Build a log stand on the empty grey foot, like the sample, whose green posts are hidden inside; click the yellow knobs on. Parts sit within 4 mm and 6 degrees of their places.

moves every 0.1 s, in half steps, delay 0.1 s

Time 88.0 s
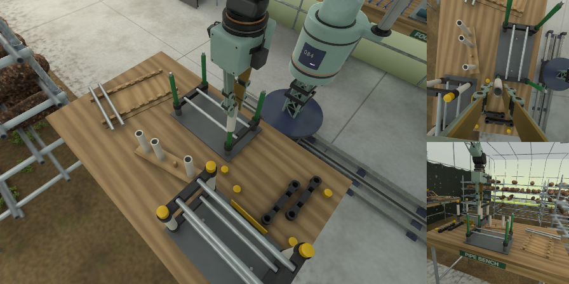C558 R521624357500600500570500572027e589483438

R502584501
R502582501
R500568500
R500550500
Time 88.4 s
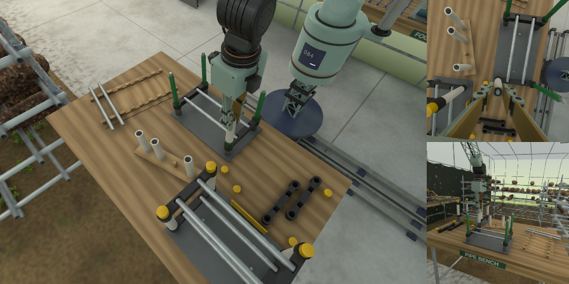C558 R521641357500600500570500572027e584490433

R500530500
R500518500
hold
hold
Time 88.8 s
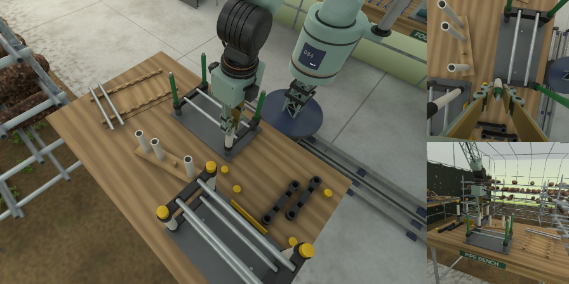C558 R521648357500600499570501572027e583493430

R500500500
hold
R500500500500500500521
hold
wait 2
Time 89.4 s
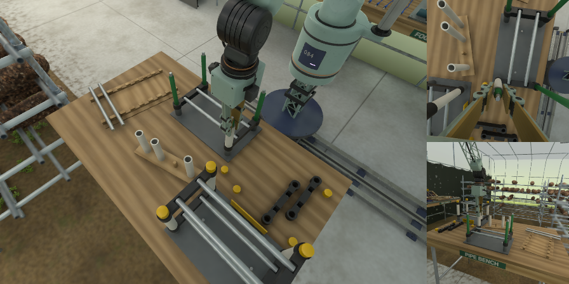C558 R521648357500600499570501572031e582493430

hold
hold
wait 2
R500482500
R498458499
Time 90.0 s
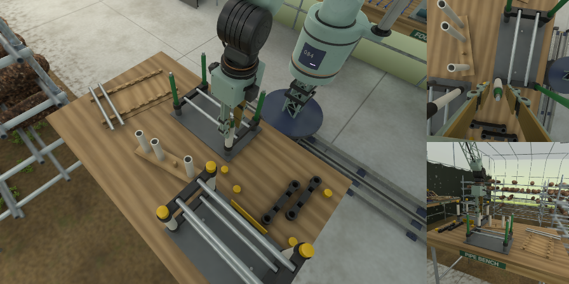C558 R521648357500600499570501572048e583493430

R493424495
R484406490
R471406481
R454428469
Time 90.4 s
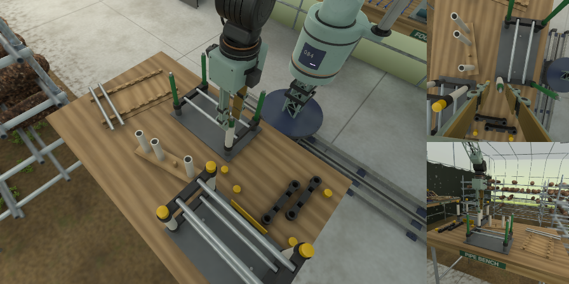C558 R519632355499600499570501572048e585488434

R432474454
R418518445
R411558440
R413580441
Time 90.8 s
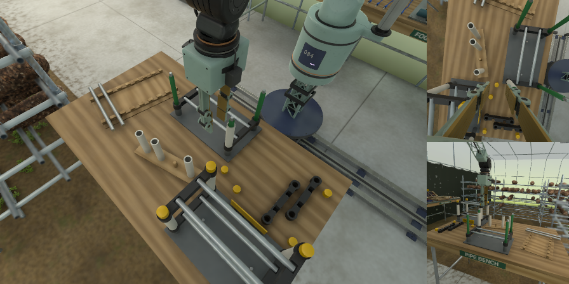C558 R505628346500600500570500572048e579496430

R418588445499500502500
R427588450
R444572461
R461552473
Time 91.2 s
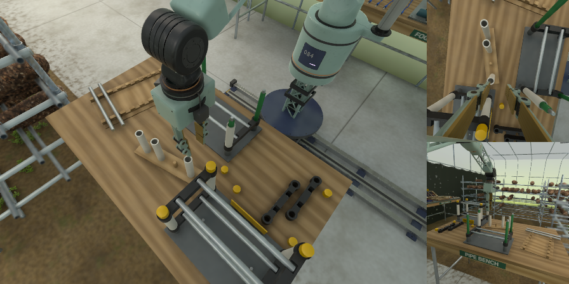C558 R489644336502600502570498572048e565521419

R478532484
R488520491
R497510497
hold
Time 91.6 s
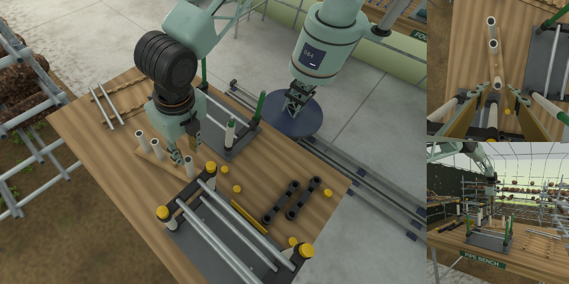C558 R485650333501600501570499572048e561531416

hold
hold
R500520500
R500540500
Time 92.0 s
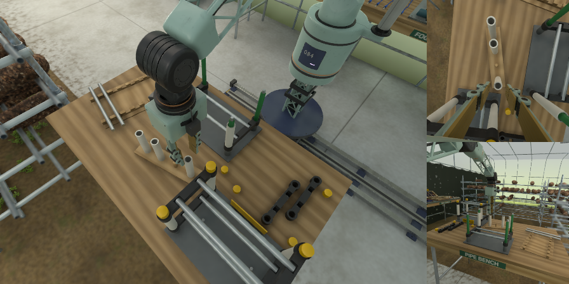C558 R485650333500600500570500572048e561530416

R500558500
R500558500
R500544500
R500528500
